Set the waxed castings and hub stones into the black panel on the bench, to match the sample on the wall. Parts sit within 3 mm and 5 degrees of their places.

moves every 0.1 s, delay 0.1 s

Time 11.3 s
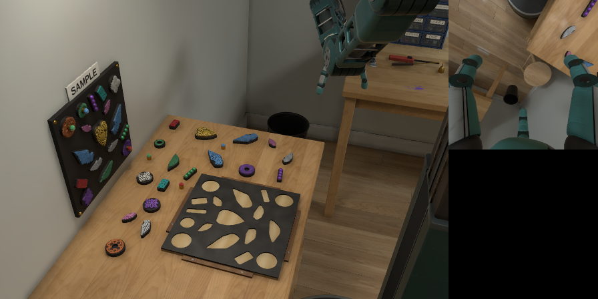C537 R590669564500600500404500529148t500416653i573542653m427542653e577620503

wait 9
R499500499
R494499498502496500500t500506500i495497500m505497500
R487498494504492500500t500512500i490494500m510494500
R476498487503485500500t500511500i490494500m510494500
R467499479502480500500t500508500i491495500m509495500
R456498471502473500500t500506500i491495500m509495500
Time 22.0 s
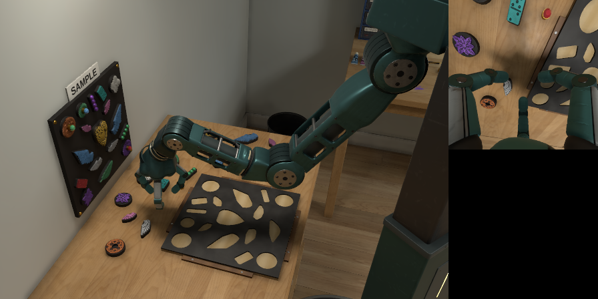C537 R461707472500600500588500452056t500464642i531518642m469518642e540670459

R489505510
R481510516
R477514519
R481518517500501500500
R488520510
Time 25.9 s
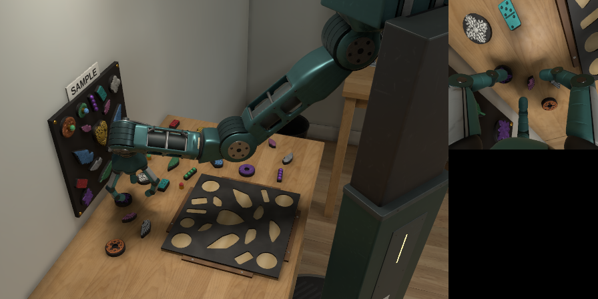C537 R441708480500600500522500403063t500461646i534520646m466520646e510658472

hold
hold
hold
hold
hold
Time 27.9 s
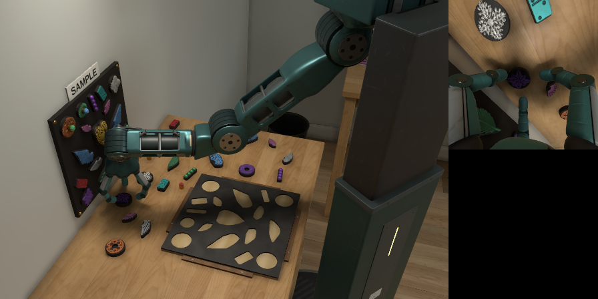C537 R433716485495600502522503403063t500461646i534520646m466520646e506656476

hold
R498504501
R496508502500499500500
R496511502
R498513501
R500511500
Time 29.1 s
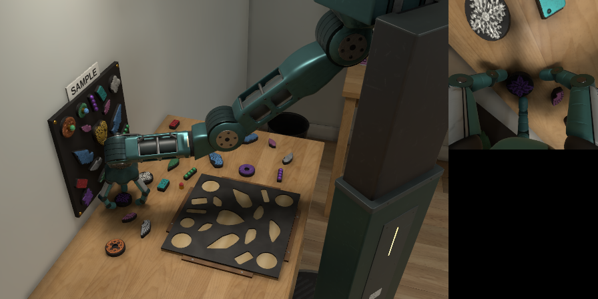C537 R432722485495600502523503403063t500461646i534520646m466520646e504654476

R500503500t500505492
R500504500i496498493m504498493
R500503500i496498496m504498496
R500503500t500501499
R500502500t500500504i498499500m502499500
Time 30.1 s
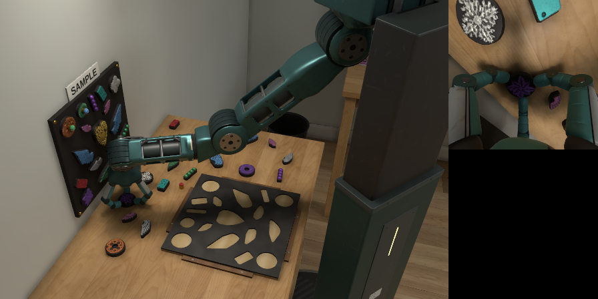C537 R435724485495600502523503403045t500466642i524514635m473515637e506656476

R515501496t500508493
R512501497t500508495
R509501498t500507496i495497498m507495497
Rt500507497i496497498m506495498
R502501499t500506498i497497499m506496499
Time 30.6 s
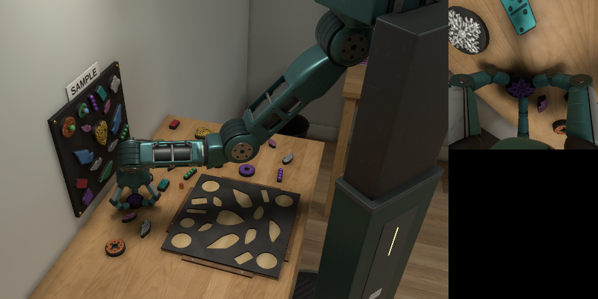C537 R440724483495600501523503403044t500466637i523513635m473515637e512663475

Rm505496499
Rt500506498i497498500m505496499
Rt500504499i498498500m503497499
Rt500501500i499499500m501499500
R500501500t500500501i500500499m499500500
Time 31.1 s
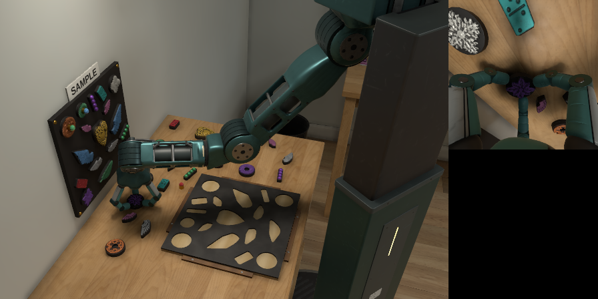C537 R441724483495600501523503403045t500466638i523513636m473515637e513663475

R500499500t500499501i501501500m499501500
R500497500t500498503i502501500m498501500
R501491500i503501500m498501501
R501486500500499500500t500497505i505503504m496502505
R500485500500492499500t500500501i506503506
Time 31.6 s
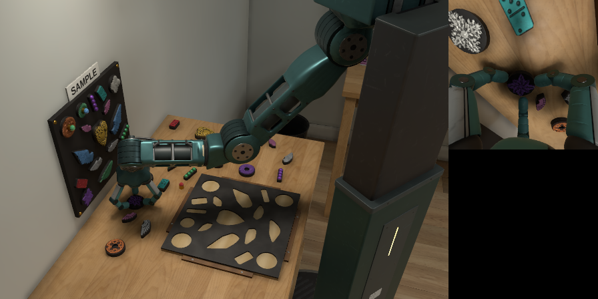C537 R441721483495600502523503403051t500463642i526515636m471517638e513663475

R499488500500483498500
R498493501500475497500
R498498501500472497500i501501501
R499500501500475497500
R499500500500480498500
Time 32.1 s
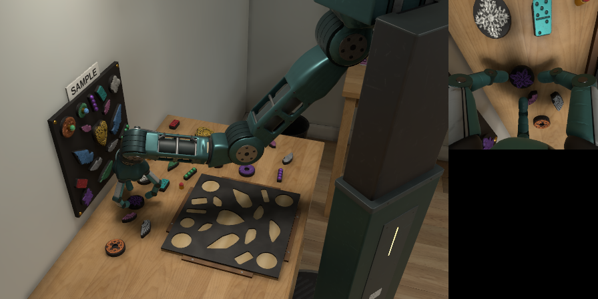C537 R440717483499600501556501417057t500463643i531518642m468518642e515666477

R500500500499487499500
R500500500499492500500
hold
hold
hold
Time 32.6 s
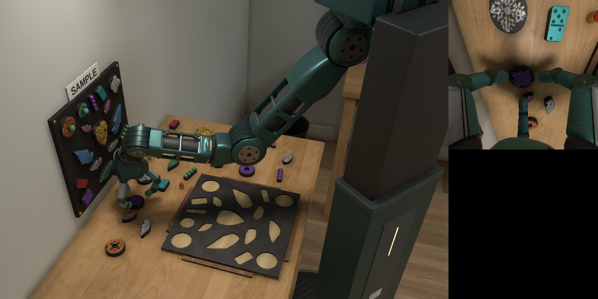C537 R440717483500600500570500428057t500463642i531518642m468518642e517667478

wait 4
R500507501503501502500
R499513503504501504500
R500515502503501503500
R499510501
hold
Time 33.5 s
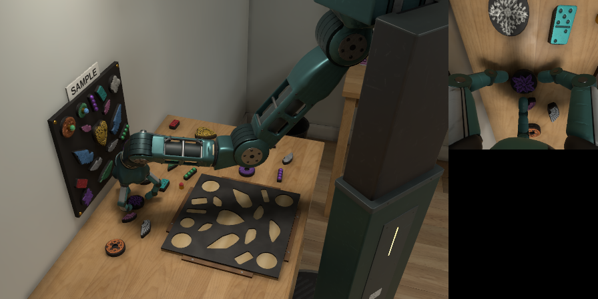C537 R440721484497600504569505427057t500463642i531518642m468518642e519668478

R500501500
hold
hold
hold
R500501500t500502497i498499496m503498496
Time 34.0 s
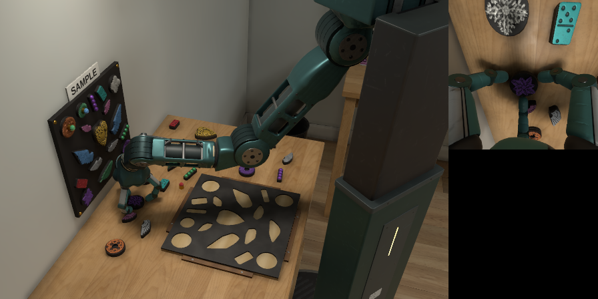C537 R440723484497600504568505427057t500463642i531518642m468518642e519668478

R500502500t500505494i496498495m505497494
Rt500505495i496498496
Ri496498498m504498498
Ri496498499m503498499
Rt500501500i496498500m505497500
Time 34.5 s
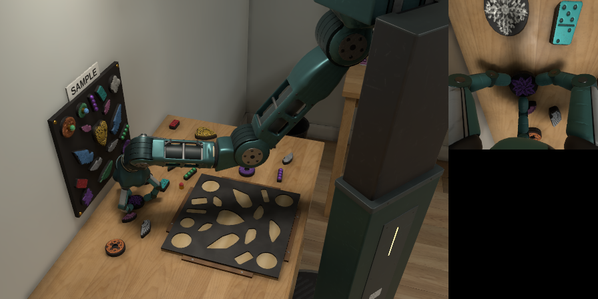C537 R440723484497600504568505427046t500468637i527515637m473515637e519668478

Rt500502500i500500499m500500499
Rt500503500m499500500
Rt500501500i496498498m503498498
R500499500t500501499i493496497m507496497
R500493500
R501484500t500502499
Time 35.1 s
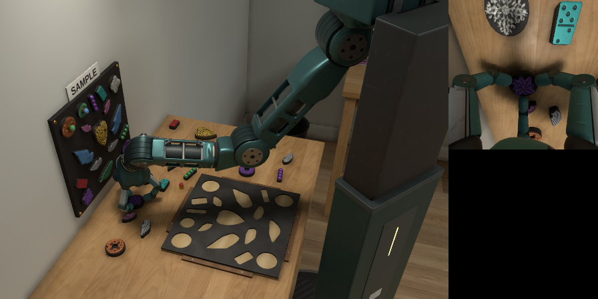C537 R440723484497600504568505427043t500470637i526515636m474515637e519668478

R504472499t500503499i493496497m507496497
R512466496t500505498i494497498m506497498
R529471490500499500500t500501501i501501503m499501503
R537483487t500504501i499499503m501499503
R526494492500499499500t500504501i498499502m502499502
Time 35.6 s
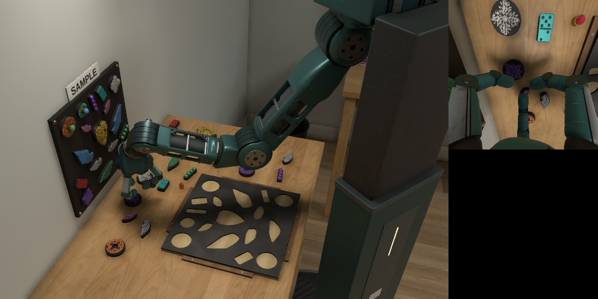C537 R445710482496600504569505427028t500474635i518510634m483510634e522671477

Rt500505501i496498501m504498501
Rt500505500i496498500m504498500
R499501500500500500500t500505500i496498500m504498500
Rt500505500i496498500m504497500
Rt500499500i503502500m497502500
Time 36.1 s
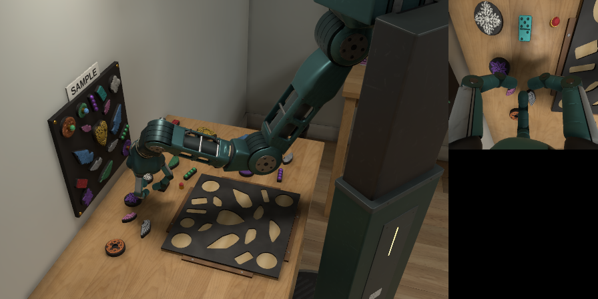C537 R451709480496600504569505428018t500481637i514508636m486508636e527673477

Rt500492500i509505500m491505500
Ri509505500m490506500
hold
Rt500498500
hold
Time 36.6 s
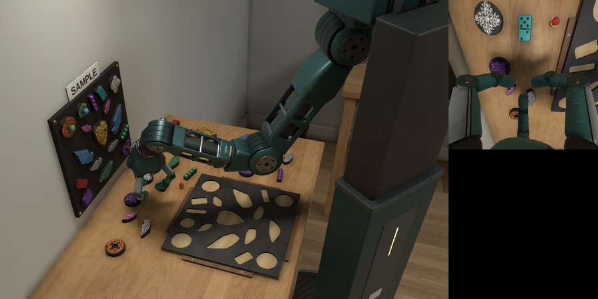C537 R451709480496600504569505428033t500475637i521512636m478513637e527674477

hold
hold
R495500503500502500500t500496500i504502500m497502500
R489500506499505500500t500492503i508505504m492504504
R481500510498509499500t500491505i509505505m492505505
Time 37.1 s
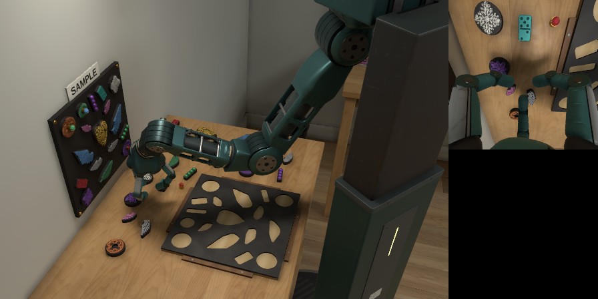C537 R451709480496600504569505428037t500473637i523513636m477514637e527673477

R476501513498512498500
R473505514498513498500i503502502
R474512514498513498500
R482517509498509499500
R491518505
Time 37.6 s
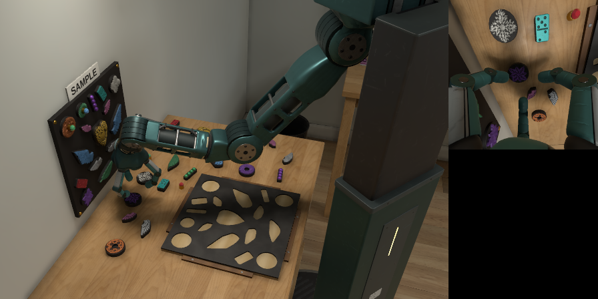C537 R439711486500600501553501415056t500464642i532518642m469518641e513664478

R497514501500501500500t500499500
R499508500
hold
R500502500
hold
